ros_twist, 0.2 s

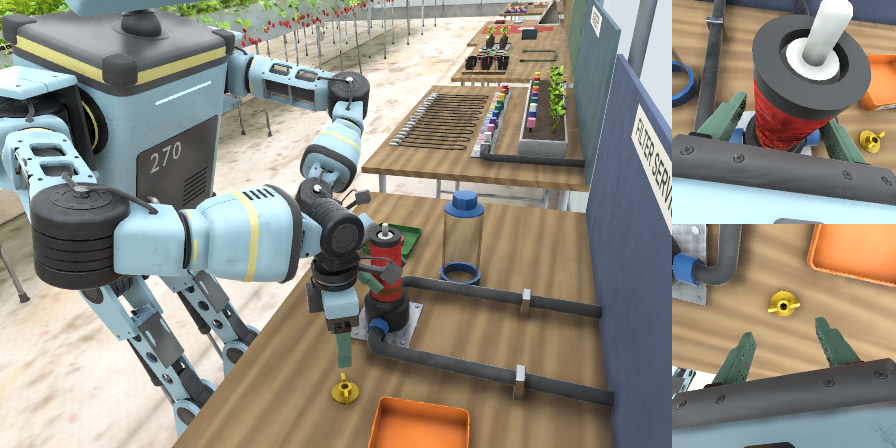R 525 -224 117, 0 -1 -100, 50 -87 1, 70. L 547 -22 120, 80 -19 -57, -24 -97 -1, 84. Base. Camera 764 -762 648, -35 81 -47, 93 36 -7

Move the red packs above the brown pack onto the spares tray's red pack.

right_twist: {linear: {x: 0.000, y: 0.000, z: 0.000}, angular: {x: 0.00, y: 0.00, z: 0.00}}
right_gripper: {position: 0.084}
left_twist: {linear: {x: 0.000, y: 0.000, z: 0.000}, angular: {x: 0.00, y: 0.00, z: -0.04}}
left_gripper: {position: 0.044}
cmd_vel: {linear: {x: 0.000, y: 0.000}, angular: {z: 0.00}}
